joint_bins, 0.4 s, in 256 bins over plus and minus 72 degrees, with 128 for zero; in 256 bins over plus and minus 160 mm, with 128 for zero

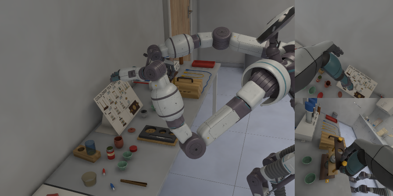R joints 133 -15 -110 48 97 -115 148, 797 181 275, 0 0 -100, -6 -100 0, 18, tips 21 36 153, 34 72 154, 9 77 155. L joints 57 50 41 112 50 -94 68, 618 671 519, 76 -44 -49, -50 -86 -1, 119, tips 21 14 152, 30 -130 154, 6 -130 154. Torso joints 404. Base. Camera -613 1602 1189, 67 -58 -47, -68 -72 -8

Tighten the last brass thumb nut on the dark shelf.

129 125 120 122 138 129 131 6 128 128 128 128 128 128 128 127 128 127 127 129 128 128 128 127 255 128 128 128 128 128 128 128 128 128 131 128 128 128
